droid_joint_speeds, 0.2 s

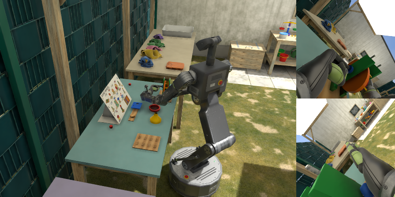R joints 34 0 -75 69 125 102 10, 547 -48 129, 100 0 -1, 0 -100 0, 29, tips 56 104 74, 27 143 97, 4 153 102, -17 145 97, -40 123 85. L joints 31 15 -19 44 -56 72 159, 528 79 111, -32 -95 4, -95 32 -6, 0, tips 21 -44 80, 17 -49 125, 6 -44 75, -10 -40 67, -22 -38 60. Torso joints 464. Base. Camera -1195 1392 1282, 71 -48 -52, -55 -84 2

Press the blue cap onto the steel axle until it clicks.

[-0.04, 0.11, -0.01, 0.17, -0.03, 0.00, -0.01, 0.70, 0.000, 0.000, 0.000, 0.000, 0.000, 0.000, 0.000, 0.000, 0.000, 0.000, 0.000, 0.000, 0.000, 0.000, 0.000, 0.06, 0.00, 0.00, -0.11, 0.01, 0.05, -0.03, 1.00, 0.000, 0.000, 0.000, 0.000, 0.000, 0.000, 0.000, 0.000, 0.000, 0.000, 0.000, 0.000, 0.000, 0.000, 0.000, 0.000, 0.000, 0.000, 0.00]
